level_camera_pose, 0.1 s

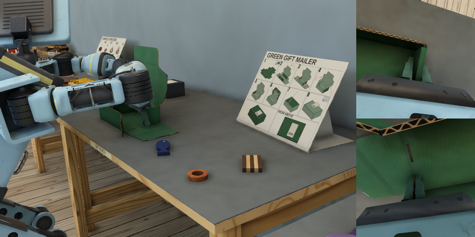R -156 456 1553, 24 96 16, -53 -1 85, 2. L -341 448 1728, -39 90 -20, -52 -4 86, 14. Base. Camera 473, -2 28 96, 100 6 0
R461614638524596516447499585002 L415612682461590480448496586014 B500500500

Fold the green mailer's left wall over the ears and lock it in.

R461618638522597515447499585000 L414616682453586478448494585013
